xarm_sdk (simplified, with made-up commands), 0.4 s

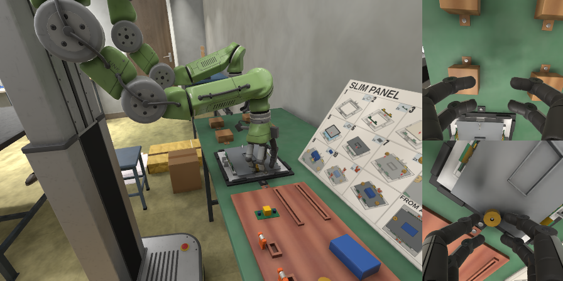R 480 -95 37, 6 -8 -100, 69 72 -2, 34, tips 19 -25 147, 18 25 147, -18 20 146, -18 -21 146. L 461 266 99, 0 0 -100, 99 13 0, 45, tips 19 30 130, 18 -30 130, -18 -30 130, -18 30 130. Base. Camera 303 -667 411, 3 91 -42, 99 -7 -8
right.set_servo_cartesian([479.6, -95.2, 36.9, -179.1, 5.3, 136.2])
right.set_gripper_position(228)
right.move_thumb(18.6, -25.2, 146.6)
right.move_index(18.4, 24.6, 147.1)
right.move_middle(-18.4, 19.7, 145.7)
right.move_ring(-18.4, -20.6, 145.8)
left.set_servo_cartesian([460.6, 266.0, 98.5, -179.9, 0.1, 97.6])
left.set_gripper_position(301)
left.move_thumb(18.6, 30.4, 130.2)
left.move_index(18.4, -30.2, 130.5)
left.move_middle(-18.4, -30.0, 130.4)
left.move_ring(-18.4, 30.2, 130.4)
base.move(0.0, 0.0, 0.0)

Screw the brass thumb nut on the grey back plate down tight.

right.set_servo_cartesian([483.9, -80.0, 36.8, -179.4, 5.3, 191.5])
right.set_gripper_position(232)
right.move_thumb(18.6, -25.0, 146.5)
right.move_index(18.4, 25.7, 147.2)
right.move_middle(-18.4, 24.9, 147.0)
right.move_ring(-18.4, -24.8, 146.9)
left.set_servo_cartesian([460.6, 265.7, 98.6, -179.9, 0.1, 97.6])
left.move_thumb(18.6, 31.1, 130.2)
left.move_index(18.4, -29.6, 130.3)
left.move_middle(-18.4, -30.1, 130.3)
left.move_ring(-18.4, 29.8, 130.3)
base.move(-0.2, -0.1, 0.0)
